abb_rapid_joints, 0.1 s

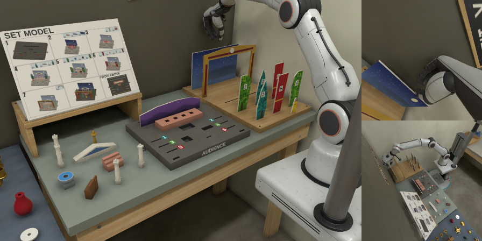R joints 10 41 51 -21 47 -30, 891 -168 1072, 13 -35 -93, 99 11 10, 19, tips 21 46 176, 33 87 178, 9 87 178, -14 57 94, -31 56 84. Torso joints 456. Base. Camera -344 761 1436, 76 -44 -48, -50 -86 1
MoveAbsJ [9.5,41.0,51.4,-21.0,47.4,-30.2], vmax, fine, tool0;
g_MoveTo 19.2;
Set_thumb [21.3,46.3,176.2];
Set_index [33.3,86.7,177.9];
Set_middle [8.9,86.9,177.7];
Set_ring [-13.6,56.8,94.0];
Set_little [-30.6,55.6,84.2];
Set_torso [456.0];
Set_base [0.0,0.0,0.0];

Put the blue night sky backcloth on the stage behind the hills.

MoveAbsJ [9.4,40.7,55.9,-21.1,41.8,-27.0], vmax, fine, tool0;
g_MoveTo 18.8;
Set_thumb [21.3,46.1,176.2];
Set_ring [-13.7,56.7,93.6];
Set_little [-29.9,55.7,83.8];
Set_base [0.1,-0.1,0.0];
